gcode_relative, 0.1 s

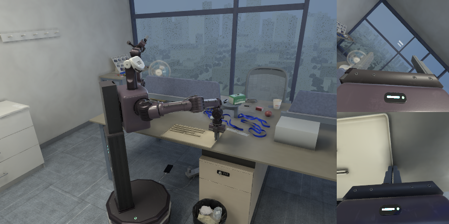R 584 -231 327, 0 0 -100, 59 -81 0, 3. L 296 441 999, 56 77 30, 46 -60 65, 110. Base. Camera -306 -1487 1179, 35 86 -38, 92 -40 -5

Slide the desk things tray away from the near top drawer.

T1 G91 G1 X-10.8 Y15.8 Z0.3 A0.0 B0.0 C0.0 S0.0
